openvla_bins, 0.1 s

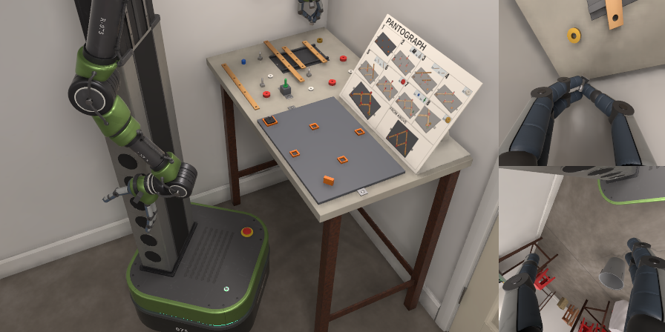R -351 135 1553, -50 61 62, 82 55 13, 126, tips 0 -75 146, 12 74 147, -12 74 147. L 239 -571 2039, 20 56 81, -98 12 16, 0, tips 0 7 146, 12 -8 148, -12 -6 146. Base. Camera 1869, -4 -73 -69

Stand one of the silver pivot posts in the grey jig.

128 128 128 128 128 128 255 128 128 128 128 128 128 128 128 128 128 128 127 128 128 128 0 128 128 128 128 128 128 128 128 128 128 128 128
